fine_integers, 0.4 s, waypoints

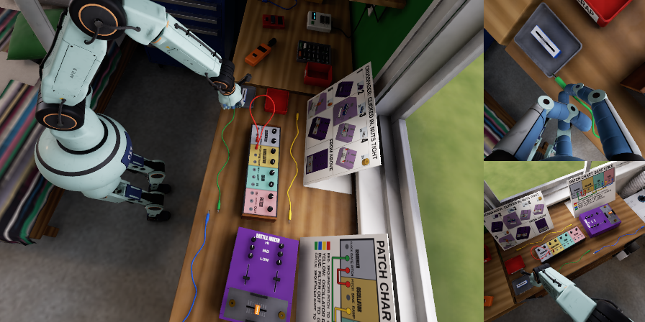R 518 118 948, 21 27 -94, 4 -96 -27, 13, tips 0 28 100, 7 5 146, -7 2 145. Base. Camera 434 -517 1759, 10 42 -90, 99 -10 6
51795,11845,94806,-28509,-171,-3054,1324,0,2785,9990,719,516,14642,-675,242,14534,0,0,0

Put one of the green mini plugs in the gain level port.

52475,8049,97006,-29545,-5939,-7824,0,0,2751,9988,-239,294,14128,342,137,14021,-7,-2,0
